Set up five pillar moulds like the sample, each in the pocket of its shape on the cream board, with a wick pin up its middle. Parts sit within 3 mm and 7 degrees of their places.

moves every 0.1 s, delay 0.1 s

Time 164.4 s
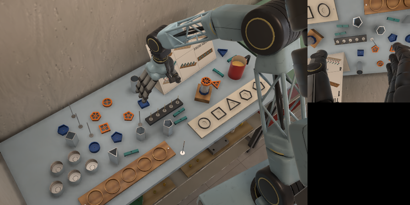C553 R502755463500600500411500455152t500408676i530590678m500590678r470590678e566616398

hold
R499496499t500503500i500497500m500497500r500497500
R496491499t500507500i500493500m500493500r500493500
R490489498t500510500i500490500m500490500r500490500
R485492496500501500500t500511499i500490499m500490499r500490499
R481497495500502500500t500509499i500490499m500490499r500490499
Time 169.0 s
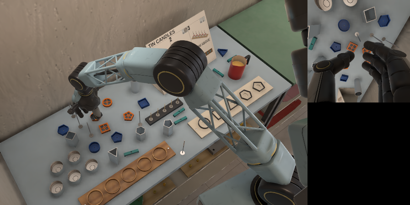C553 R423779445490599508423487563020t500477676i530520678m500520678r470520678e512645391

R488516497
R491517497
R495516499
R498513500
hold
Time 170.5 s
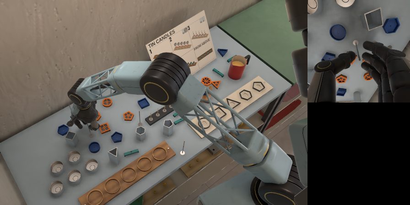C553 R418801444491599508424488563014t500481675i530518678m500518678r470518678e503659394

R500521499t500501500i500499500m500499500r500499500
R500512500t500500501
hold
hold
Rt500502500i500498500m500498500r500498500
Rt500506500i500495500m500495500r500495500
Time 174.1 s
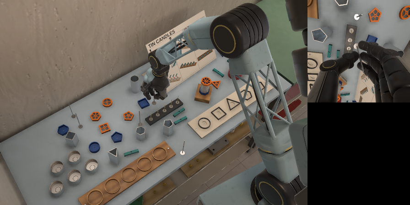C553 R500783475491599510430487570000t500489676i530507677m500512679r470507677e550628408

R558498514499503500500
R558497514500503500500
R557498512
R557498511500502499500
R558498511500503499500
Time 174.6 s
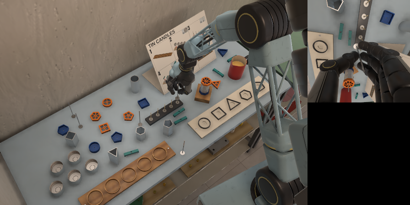C553 R532782481491599510433487573000t500489676i530507677m500512679r470507677e569623411

R559498509500503499500
R559498508500503500500
R558499508
R559500507500502500500
R558502506
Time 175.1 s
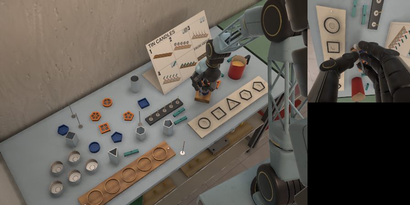C553 R558781485492599510436487576000t500489676i530507677m500512679r470507677e583621412

R559505505500502499500
R558508505
R557512504500501500500e529506509
R555517503500501500500
R548526501
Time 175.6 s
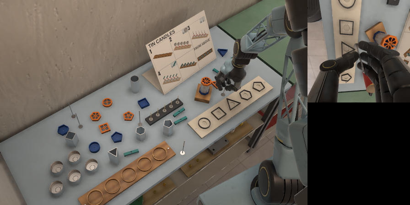C553 R587785487492599511438487577000t500489676i530507677m500512679r470507677e599621414

R538533501
R522533501
R510526500
R502514499
hold
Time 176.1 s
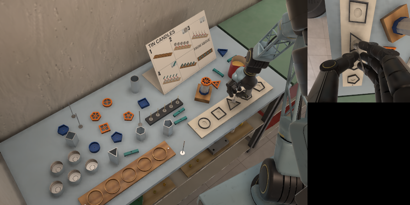C553 R601799487492599510438487578000t500489676i530507677m500512679r470507677e609630424

hold
hold
hold
R499504499
R499509498500500501500t500504499m500493498
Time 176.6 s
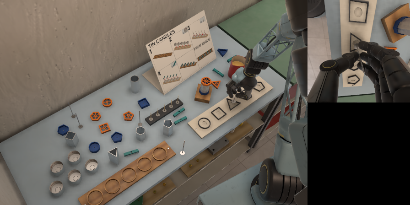C553 R601800487492599511438487578000t500489676i530507677m500512679r470507677e609630424

R499511498
R501509499
R500508499
R499508499
R500505500
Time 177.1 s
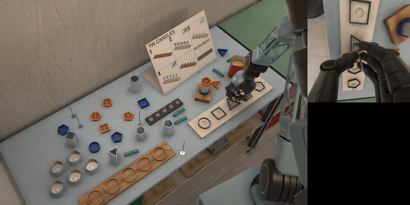C553 R600805486491599511438486578000t500489677i530507677m500512679r470507677e611633427

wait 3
Rt500503499m500495498
Rt500501499m500498499
Rt500499500m500501500
Ri500501500r500501500
Rt500499500i500502500m500501500r500502500
Rt500499500m500501500
Rt500496500i500504500m500503500r500504500
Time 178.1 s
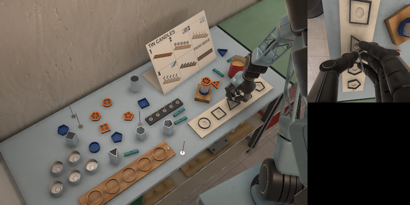C553 R601805486491599511438486578003t500488677i530508677m500514679r470508677e611634428

Rt500493499i500507500m500506499r500507500
Rt500491499i500510501m500506499r500510501
Rt500494499m500504499
Rt500496500m500501500
hold
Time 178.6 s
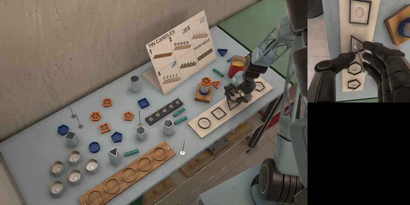C553 R601805486491599511438486578017t500480676i530518678m500519678r470518678e611634428

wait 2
R499491500t500498500i500502500m500501500r500502500
R497479499
R489465495
R479459489
R466460484
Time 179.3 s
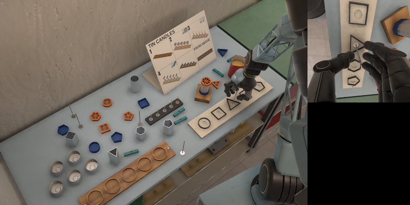C553 R599798486491599511439486578019t500477676i530520678m500520678r470520678e609629423

R457467480
R450476478
R447482478500501500500
R444487479
R443491480499501500500
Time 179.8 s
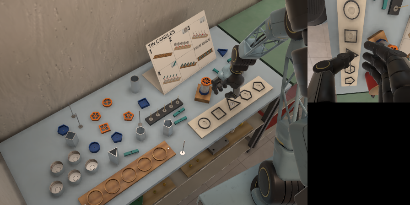C553 R578783476492599511439486578020t500477676i530520678m500520678r470520678e594617408

R443495481499501500500
R442497482
R441498483500501500500
R441499484
R441500486500501500500
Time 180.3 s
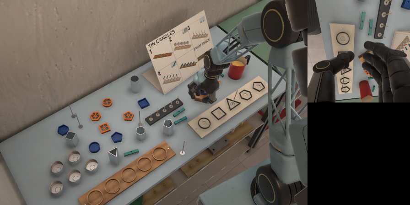C553 R549780467492599511440487579020t500477676i530521678m500520678r470521678e577615401

R441500487500501501500
R440500488500501501500
R441500490500501500500
R440501492500501500500
R440502492
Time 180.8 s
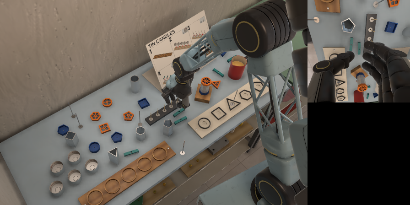C553 R519780461493599511442487580020t500477676i530521678m500520678r470521678e559618397

R440505494500501500500
R441506495
R443511497
R449514498
R464518499
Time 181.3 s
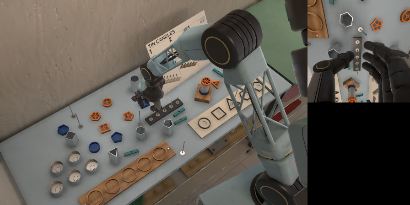C553 R489783459493599511443488581020t500477676i530521678m500520678r470521678e541625396

R480518500
R494512500
hold
R501500500
hold
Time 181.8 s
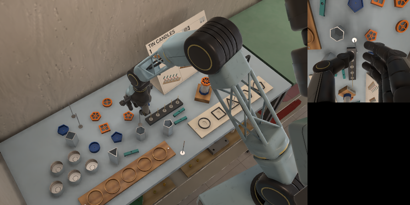C553 R478789459493599511443487581020t500477676i530521678m500520678r470521678e533632398

hold
hold
R501507500
R501515500t500502500i500498500m500498500r500498500
R501524500t500501500i500499500m500499500r500499500
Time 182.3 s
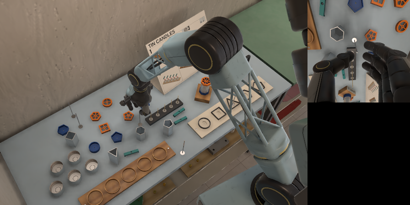C553 R478790459493599511443487581020t500477676i530521678m500520678r470521678e533632399

R500526500t500503499i500498500m500498499r500498500
R501528500t500501500m500498500
R501527500i500499500m500499500r500499500
R501525500t500503499i500499499m500498499r500499499
R500520500t500501500i500499500m500499500r500499500
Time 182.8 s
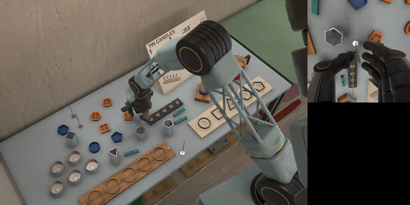C553 R479803459493599511443487581016t500479676i530519678m500518678r470519678e527639404

R500511499
Rt500502499i500499500m500499500r500499500
R500499500m500498500
Rt500502500i500498500r500498500
Rt500503501i500496500m500495500r500496500
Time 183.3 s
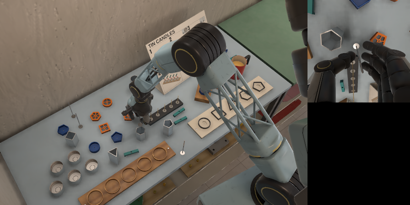C553 R479808459493599511443487581012t500481675i530518678m500516678r470518678e525643406

hold
Rt500503501i500496500m500495500r500496500
Rt500504500i500496500m500495500r500496500
Rt500505500i500496500m500495500r500496500
Rt500505500i500496500r500496500
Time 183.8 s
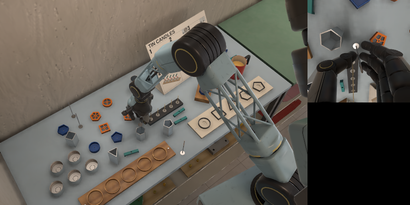C553 R479808459493599511443487581003t500484676i530513678m500511678r470513678e525643406

Rt500499500i500496500m500500499r500496500
Rt500501499i500501500m500498499r500501500
Rt500504498i500500499m500496498r500500499
Rm500496499
hold
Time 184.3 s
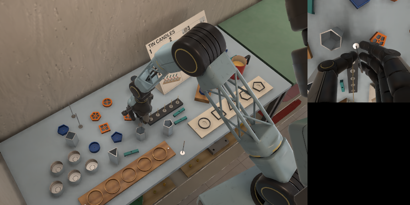C553 R479808459493599511443487581001t500486676i530510677m500510678r470510677e525643406

hold
R501491500
R501480500
R504464502
R509455505
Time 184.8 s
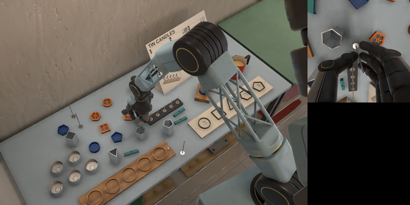C553 R479805459493599511443487581000t500487676i530509677m500510679r470509677e527640404

R517450511
R526451515
R534457519499501500500
R540465522
R545474524
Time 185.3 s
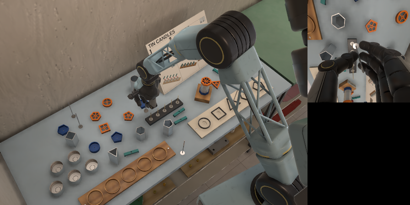C553 R489782464492599511443486581000t500487676i530509677m500510679r470509677e542626399

R548480525
R551485525500501500500e528490504
R553490525
R554495524
R554498523
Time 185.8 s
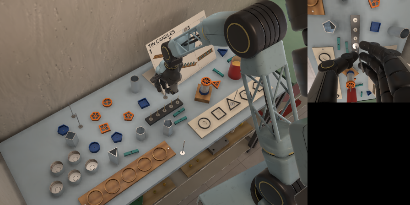C553 R516772477492599511444487582000t500487676i530509677m500510679r470509677e561619402

R555499522500501499500
R555499521500502499500
R555500519
R556501519500501500500
R556501518500501500500
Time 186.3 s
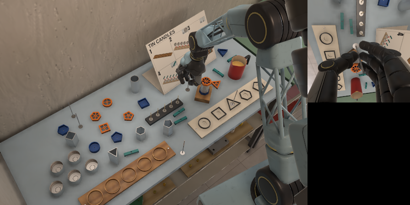C553 R541772487493599511446487583000t500487676i530509677m500510679r470509677e572619405

R556501517
R556501515500501500500
R557501514
R558502513
R558503512500501499500
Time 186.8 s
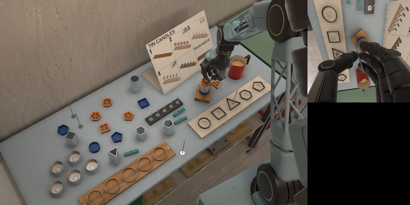C553 R569772494493599511447487584000t500487676i530509677m500510679r470509677e586619410

R557506511
R556509510
R556514509501501500500
R555518508
R552525505
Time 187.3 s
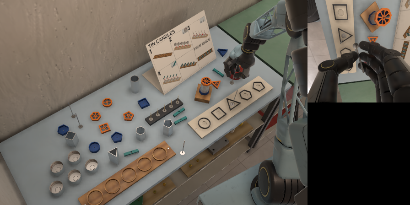C553 R598776499493599511448487584000t500487676i530509677m500510679r470509677e600622415

R547532504
R537539503
R526542503
R513538501t500503499m500495498
R505528500
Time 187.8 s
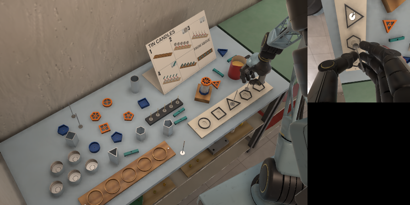C553 R619793501493599511448487584000t500487676i530509677m500510679r470509677e615632425

R501514499
R500505499
hold
hold
R500503499
